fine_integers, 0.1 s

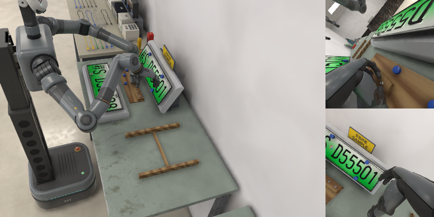R 560 -250 266, 1 9 -100, 100 1 1, 80, tips 17 -2 124, 28 95 125, 6 95 125, -17 95 121. L 601 71 21, 13 -12 -98, 32 94 -7, 11, tips 17 -27 108, 26 -65 109, 6 -44 75, -13 -40 67. Base. Camera 129 -1348 1209, 33 65 -69, 92 -37 9
56011,-25005,26627,-21625,-21942,-1077,8015,1683,-151,12403,2802,9530,12457,560,9498,12464,-1694,9539,12117,60056,7090,2131,4776,29496,-1442,1064,1699,-2715,10755,2558,-6473,10897,560,-4384,7451,-1312,-4047,6679,0,0,0

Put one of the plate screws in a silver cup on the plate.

56021,-25008,26630,-21625,-21941,-1076,7992,1681,-161,12363,2794,9545,12455,560,9509,12464,-1647,9526,12117,60048,7063,1893,4769,29491,-1427,1080,1746,-2735,10754,2601,-6475,10895,560,-4382,7392,-1316,-4046,6690,0,0,1
